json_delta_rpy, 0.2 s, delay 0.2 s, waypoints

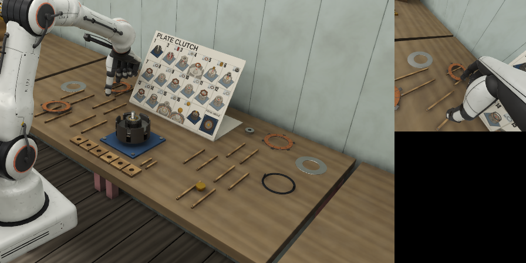R 612 302 82, -13 14 -98, 81 59 -2, 70, tips 22 4 177, 21 129 178, 9 62 105, -14 57 94, -31 56 85. Base. Camera -289 -957 802, 64 57 -51, 70 -71 7

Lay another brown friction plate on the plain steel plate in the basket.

{"arm": {"position": {"x": 70.8, "y": 84.4, "z": -15.5}, "rotation": {"roll": -2.0, "pitch": -2.7, "yaw": -0.2}, "thumb": {"thumb_x": 0.0, "thumb_y": 0.1, "thumb_z": 0.0}, "index": {"index_x": 0.1, "index_y": -0.2, "index_z": 0.0}, "middle": {"middle_x": 0.0, "middle_y": 0.0, "middle_z": 0.1}, "ring": {"ring_x": 0.0, "ring_y": 0.1, "ring_z": -0.1}, "little": {"little_x": 0.3, "little_y": 0.0, "little_z": 0.1}}, "base": {"forward": 0.7, "left": -0.7, "turn_left": 0.0}}
